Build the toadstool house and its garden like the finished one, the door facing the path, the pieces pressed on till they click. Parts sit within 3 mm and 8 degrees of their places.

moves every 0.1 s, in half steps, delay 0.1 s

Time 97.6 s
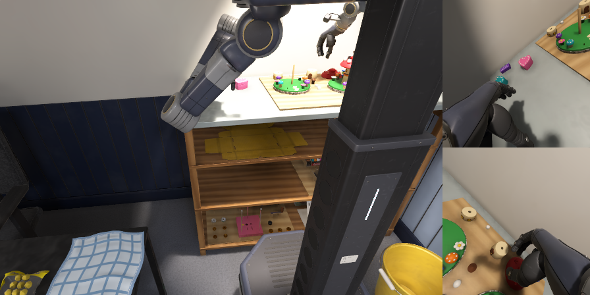C533 R623574561500600500476500597032t515523624i524571625m507570625r490540566l478539559e675504473 L507579489500600500510500401096t515512623i521394624m504394625r487393622l472396602e468575415

R551508527500536500500
R551510527500536500500
R551512527502536499500e481496515
R554514527502538499500
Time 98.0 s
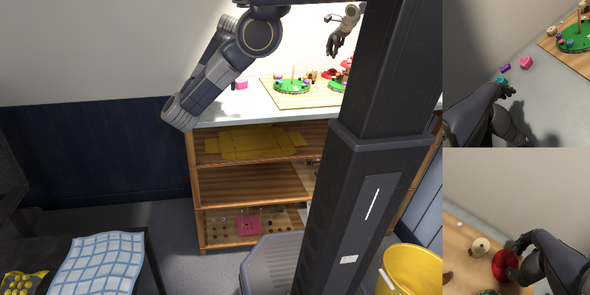C533 R635576568500600499504501600032t515523624i524571625m507570625r490540566l478539559e673504475 L507579489500600500510500401096t515512623i521394624m504394625r487393622l472396602e468575415

R554512527500536500500
R552516525500536500500
R551518527502536499500
R551522527500536500500
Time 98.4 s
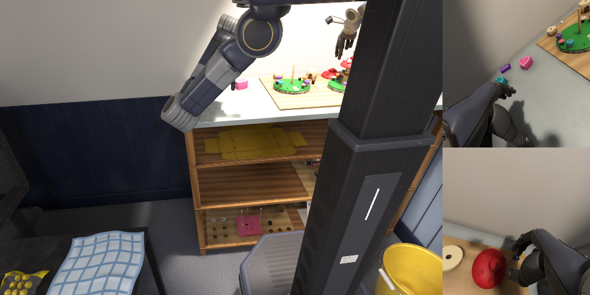C533 R647580574500600500532500595032t515523624i524571625m507570625r490540566l478539559e669506478 L507579489500600500510500401096t515512623i521394624m504394625r487393622l472396602e469575415

R551526527500536500500e467526526
R550534525501534497500
R543538522501530497500
R528536513500520500500
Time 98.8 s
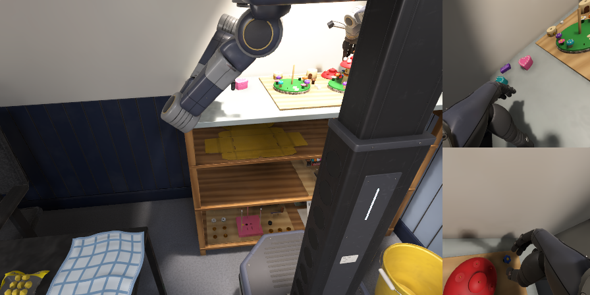C533 R658587580500600499556500583032t515523624i524571625m507570625r490540566l478539559e663512484 L507579489500600500510500401096t515512623i521394624m504394625r487393622l472396602e469575415

R512528504
R504514499502502499500
hold
hold
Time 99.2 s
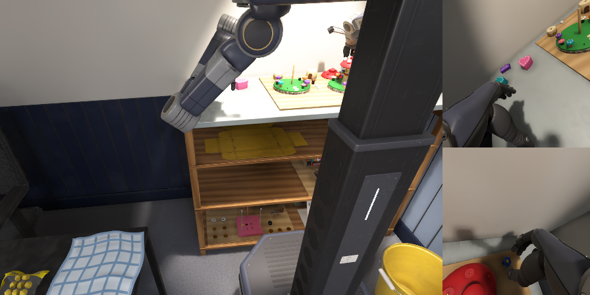C533 R661592582500600500561500579032t515523624i524571625m507570625r490540566l478539559e659518486 L507579489500600500510500401096t515512623i521394624m504394625r487393622l472396602e469575415

hold
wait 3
R498496497
hold
hold
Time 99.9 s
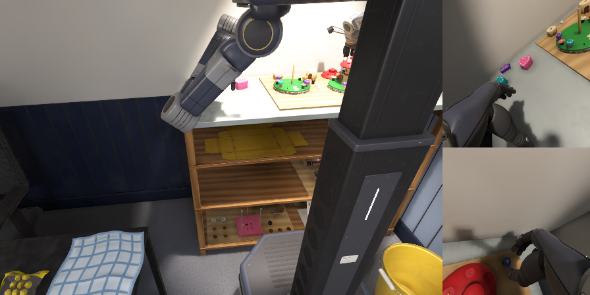C533 R661592582500600500561500579032t515523624i524571625m507570625r490540566l478539559e659518486 L507579489500600500510500401096t515512623i521394624m504394625r487393622l472396602e469575415

hold
R501508497
R501516497500502500500
R501524497
R501528497
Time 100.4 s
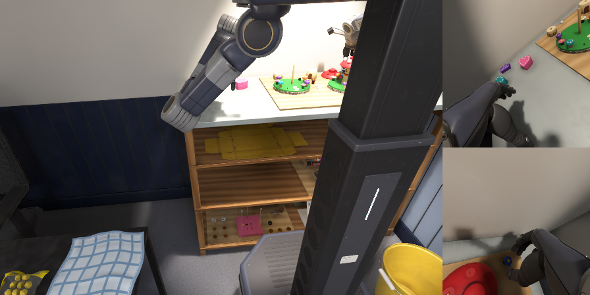C533 R661594582500600500562500579032t515523624i524571625m507570625r490540566l478539559e659519486 L507579489500600500510500401096t515512623i521394624m504394625r487393622l472396602e469575415

R499524498
R499516498
R501506497
R501500497
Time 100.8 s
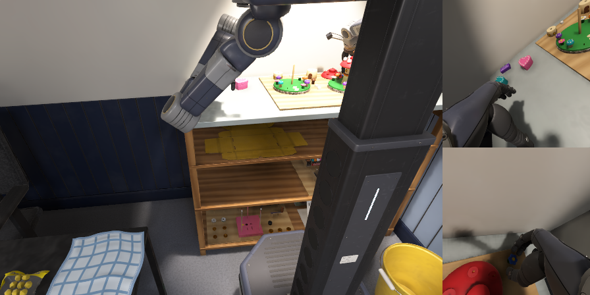C533 R661599582500600500562500579032t515523624i524571625m507570625r490540566l478539559e658523487 L507579489500600500510500401096t515512623i521394624m504394625r487393622l472396602e469575415

Rt500504500i500496500m500496500
Rt500505500i500495500m500495500
Rt500505500i500495500
Rt500505500i500495500m500495500
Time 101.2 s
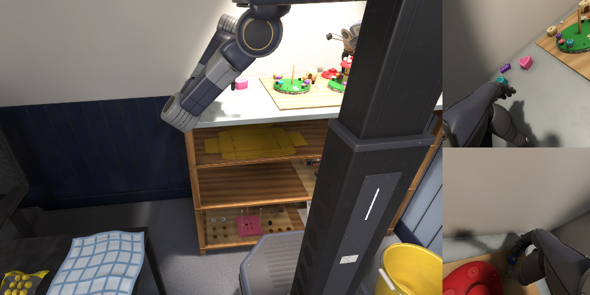C533 R661600582500600500562500579025t515527624i524567625m507567625r490540566l478539559e658523487 L507579489500600500510500401096t515512623i521394624m504394625r487393622l472396602e469575415

Rt500504500i500495500m500495500
Rt500504500i500495500m500495500
Rt500499500i500499500m500498500
Rt500506498i499497499m500499499r500500499
Rt501512496i499495498m500497498r500500497l501501498
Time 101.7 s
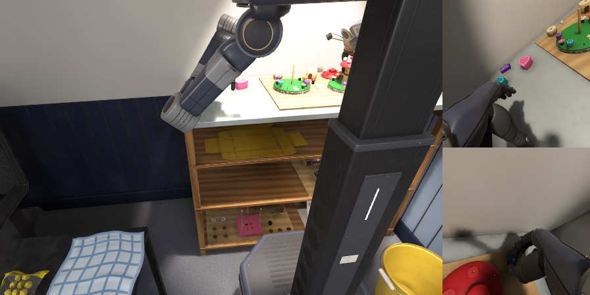C533 R661600582500600500562500579019t515529625i524563626m507562626r490540566l478539559e658523487 L507579489500600500510500401096t515512623i521394624m504394625r487393622l472396602e469575415

Rt501517495i499493497m499495497
R499496496t501514496i499493498m499494498r500500497l501501497
R499486496r500500497
R497474492m500494498l500500498
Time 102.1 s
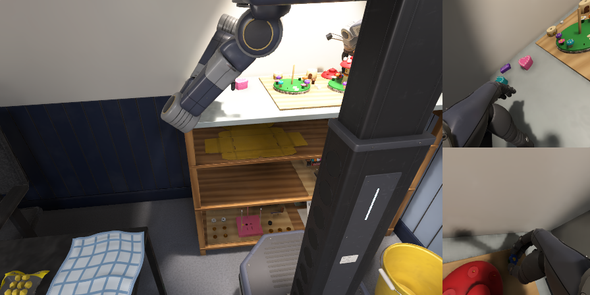C533 R661600582500600500562500579016t515531624i524563625m506562625r490540563l479540557e658523487 L507579489500600500510500401096t515512623i521394624m504394625r487393622l472396602e469575415

R485462481501498502500r500500497l500500498e514462493
R468456466501494502500e523444485
R452456445500492500500r500500497l500501498
R439462432500490500500
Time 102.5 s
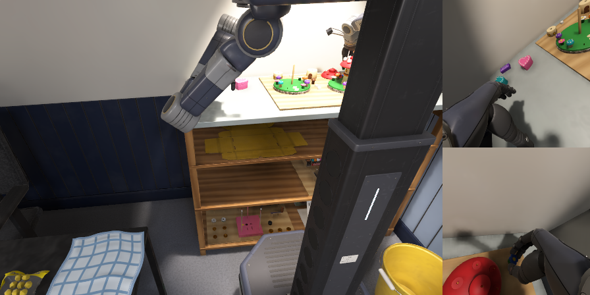C533 R657592578500600500560500580016t515531624i524563626m506562625r491540560l479540555e662514484 L507579489500600500510500401096t515512623i521394624m504394625r487393622l472396602e469575415

R432472429500488500500i499492497r500501498l500501498
R430478429498488501500
R426482431497488499500e512480485
R425484432499488498500r499501499l500501498e516500487
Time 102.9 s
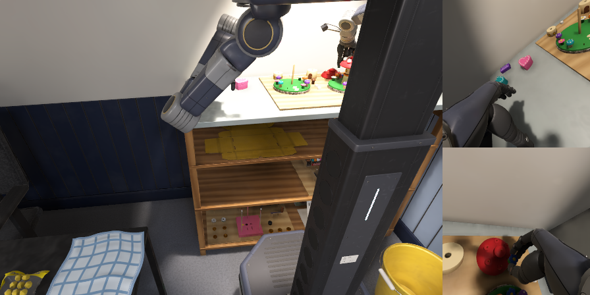C533 R643586563500600501553500585016t515531624i524562625m506562625r491541558l479541553e667502479 L507579489500600500510500401096t515512623i521394624m504394625r487393622l472396602e469574415

R423484433500488500500e510504493
R422484436498488501500e507514500
R421486437498488501500i498493498r500501499e497512507
R420490440498488501500e483496511
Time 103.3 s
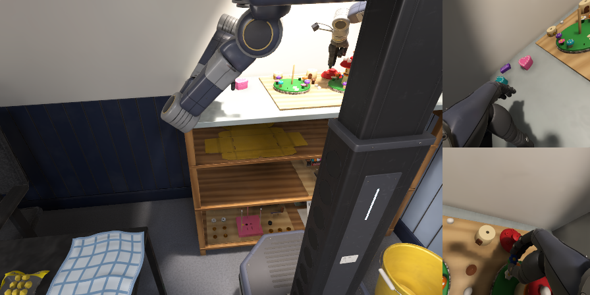C533 R626582549500600500545500589016t515531624i524562625m506562625r490541557l478542551e670502477 L507579489500600500510500401096t515512623i521394624m504394625r487393622l472396602e469574415

R417490442500488500500e472488516
R417490442500488500500e465492520
R415492443498488501500e460496523
R414494449498488501500e453498526
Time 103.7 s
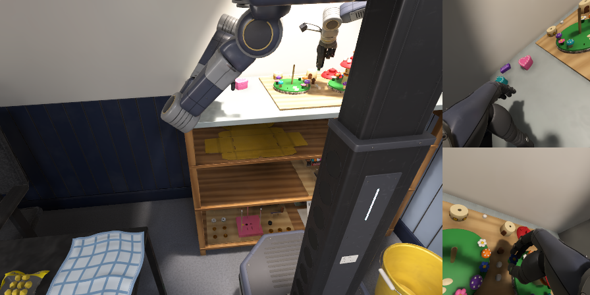C533 R607580536500600500537499593016t515531624i523563625m506562625r490542556l478542551e665501480 L507579489500600500510500401096t515512623i521394624m504394625r487393622l472396602e469575415

R412496453500488500500e445502529
R411498455500490500500e439506531
R413506466500490500500e431514530
R420516476498490501500e434520527
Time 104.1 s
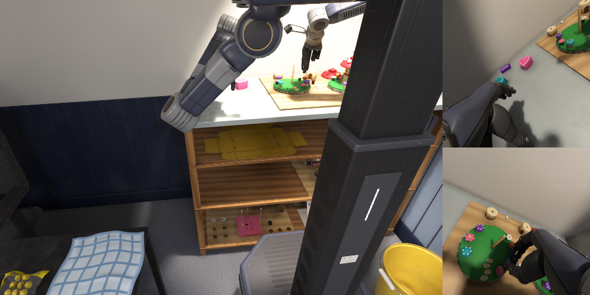C533 R587579525500600500528500596016t515531624i523563625m506562625r490542556l478542551e652501486 L507579489500600500510500401096t515512623i521394624m504394625r487393622l472396602e469575415

R440532484498492501500e449526521
R464542492e460530516
R483540497
R494530499
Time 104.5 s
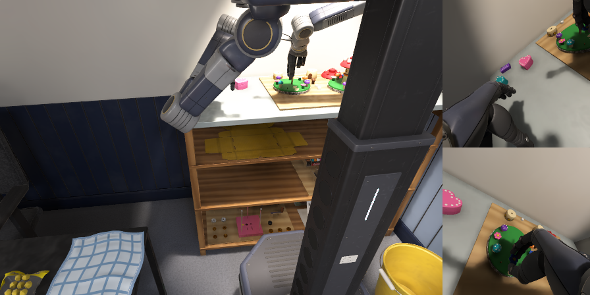C533 R573586522500600500523500597016t515531624i523563625m506562625r490542556l478542551e640506491 L506579489500600500510500401096t515512623i521394624m504394625r487393622l472396602e469575415

R499514498
hold
hold
hold
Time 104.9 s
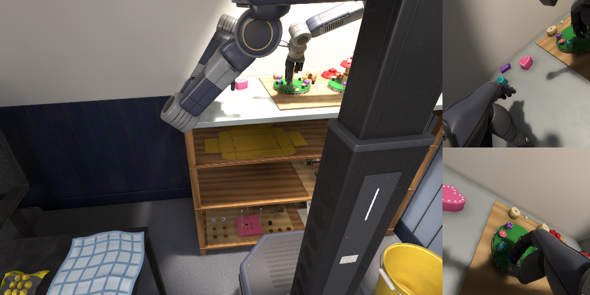C533 R572590522500600500523500597016t515531624i523563625m506562625r490542556l478542551e639509492 L507579489500600500510500401096t515512623i521394624m504394625r487393622l472396602e469575415

hold
R504500499
hold
hold
R503498498
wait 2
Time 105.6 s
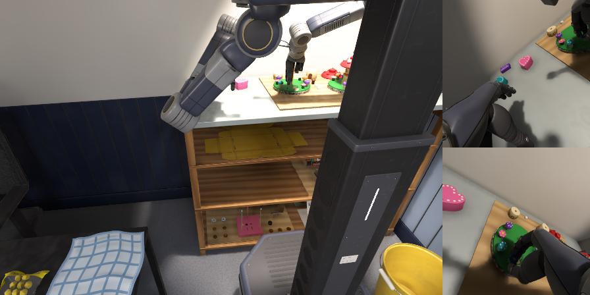C533 R573590522500600500523501597016t515531624i523563625m506562625r490542556l478542551e639509492 L507579489500600500510500401096t515512623i521394624m504394625r487393622l472396602e469575415

R500506500502498499500
R500512500502496499500
R499514498
R499516498
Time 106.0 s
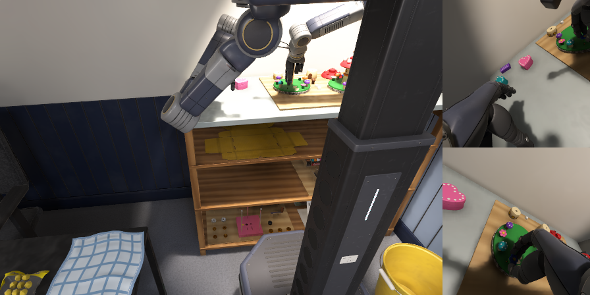C533 R573591522500600500522500598016t515531624i523563625m506562625r490542556l478542551e639510492 L507579489500600500510500401096t515512623i521394624m504394625r487393622l472396602e469575415

R501514497
R502510499t501510498i499494499m500495498r500501500
Rt500503499i500498499m500498499
Rt500499500i500501500m500501500r500499500
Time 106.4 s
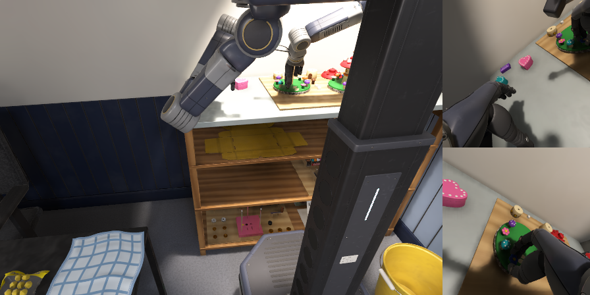C533 R572595523500600500522500598016t515531624i523563625m506562625r490542556l478542551e639512492 L507579489500600500510500401096t515512623i521394624m504394625r487393622l472396602e469575415

Rt500498500i500502500m500502500r500499500
Rt500497500i500504500m500504500
Rt500497500i500504500m500504500
Rm500504500
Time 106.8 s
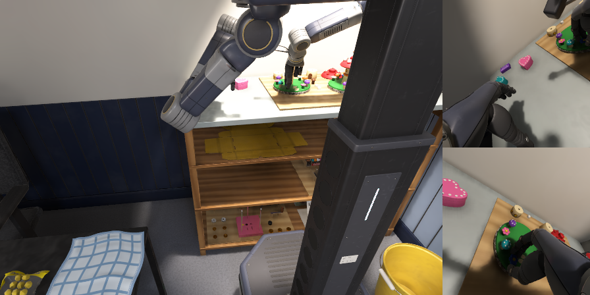C533 R572595523500600500522500598021t515528624i524565625m506564625r490542556l478542551e639512492 L507579489500600500510500401096t515512623i521394624m504394625r487393622l472396602e469575415

Rr500498503l500499501
Rt500499500r500499506l501498505
Rr500499505l500498504
Rl501498506
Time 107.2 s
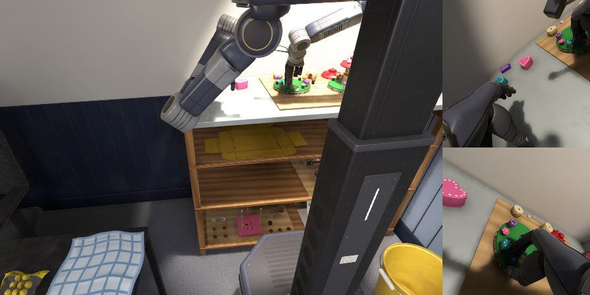C533 R572595523500600500522500598027t515526624i524568625m506568625r490540559l478541552e639512492 L507579489500600500510500401096t515512623i521394624m504394625r487393622l472396602e469575415

R502492499r500500502l500499504
R502484499t500504500i500496500m500496500r500500505l501500504e499488498
R502482499t500505500i500495500m500495500e501482497
R501484497i500495500e503488498
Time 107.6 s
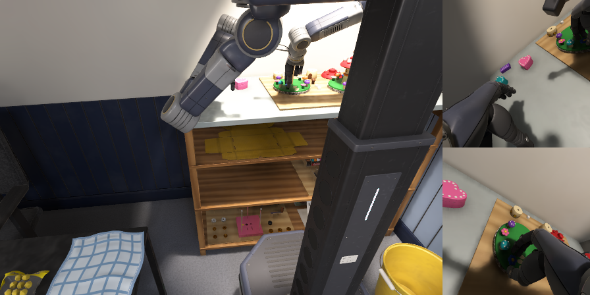C533 R572593523500600500522500598026t515526624i524567625m506567625r490540563l479539558e639511492 L507579489500600500510500401096t515512623i521394624m504394625r487393622l472396602e469575415

R501488497t500504500i500495500m500495500l500500501
R502492499t500504500i500495500m500495500
Rt500504500i500495500m500495500
Rt500504500i500494500m500495500
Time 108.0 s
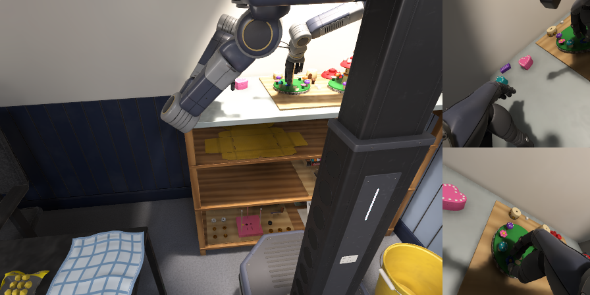C533 R572591523500600500522500598014t515532624i524561626m506561625r490540566l479539560e639509492 L507579489500600500510500401096t515512623i521394624m504394625r487393622l472396602e468575415

Rt500504500i500494500m500495500
R502500499t500504500i500494500m500495500
R502506499t500504500i500495500m500495500
R502512499t500504500m500495500
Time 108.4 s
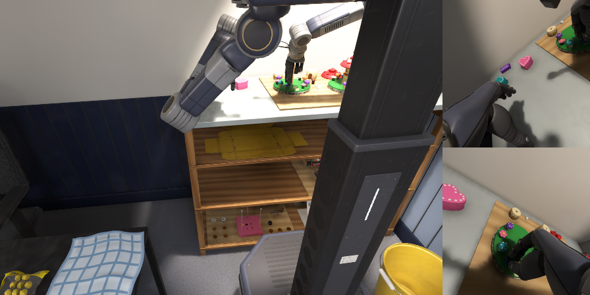C533 R572591523500600500522500598003t515537624i524554626m506555625r490540566l479539560e639509492 L507579489500600500510500401096t515512623i521394624m504394625r487393622l472396602e468575415

R501514497t500504500m500497500
R502516496t500501499i500498499m500499499
R502520496t501507498i499497499m500498499r500500499l500500499
R503524498t501510497i499495498m500495498r500500497l500500497
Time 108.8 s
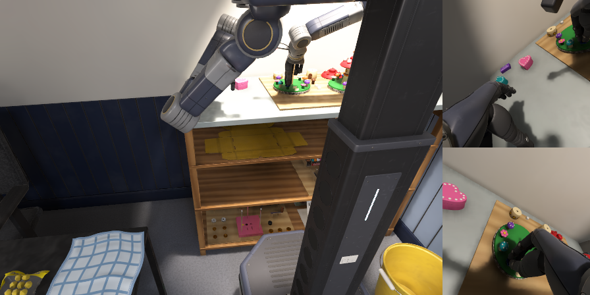C533 R572592523500600501521499598000t515540624i524551626m506551625r490540566l479539560e639510492 L507579488500600500510500401096t515512623i521394624m504394625r487393622l472396602e469575415

Rt501512496i498495498
Rt502512496i498494498m499495498r500500497
Rt502512496r500500497l501501498
Rt502513495i499495497m499495497l501501498
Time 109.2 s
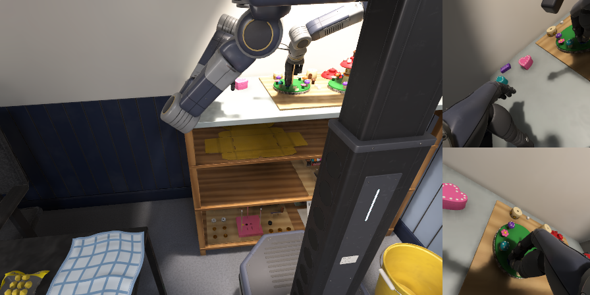C533 R572592522500600501521499598000t514541624i523549625m506549625r490540563l479539557e639511492 L507579488500600500510500401096t515512623i521394624m504394625r487393622l472396602e469575415

R506520498m500495497r500500497l501501498
R504508499500500500500r500500497l500500498
R502496499502498499500i499495499
R500488500t501502499i500504501m500505500r499500500l500499500
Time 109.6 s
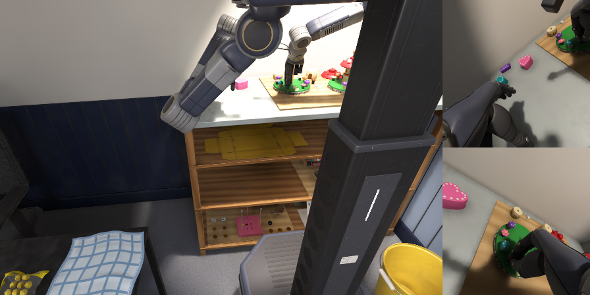C533 R572593522499600500521500598000t514542623i523549624m506549624r490540560l479540555e639511492 L506579488500600500510500401096t515512623i521394624m504394625r487393622l472396602e469575415

R500480500t500482502i501520503m501520502r499500503l500500503e499484498
R503468508t500469501i501528501m501531501r500500504e502478496
R503462522501498502500t500470501i501530499m500526501r500499504l500499503e508478495
R503462546500494500500i499520497m499518499r500500502l500500502
